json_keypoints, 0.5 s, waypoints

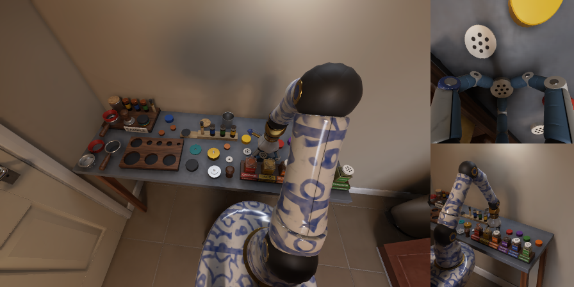R 463 -15 819, 0 0 -100, 50 -87 0, 33, tips 0 -25 131, 21 12 131, -21 12 131. Base. Camera 12 159 1519, 58 7 -81, 11 -99 0
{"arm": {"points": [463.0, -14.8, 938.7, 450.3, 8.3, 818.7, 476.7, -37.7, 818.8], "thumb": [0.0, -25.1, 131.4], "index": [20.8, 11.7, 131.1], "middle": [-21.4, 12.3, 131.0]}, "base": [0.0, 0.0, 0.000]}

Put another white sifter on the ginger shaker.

{"arm": {"points": [452.4, -15.2, 1019.0, 442.0, 0.4, 898.9, 464.6, -30.5, 899.0], "thumb": [0.0, -21.4, 129.6], "index": [15.3, 8.8, 128.5], "middle": [-15.6, 8.9, 128.3]}, "base": [-0.3, -0.6, -0.001]}
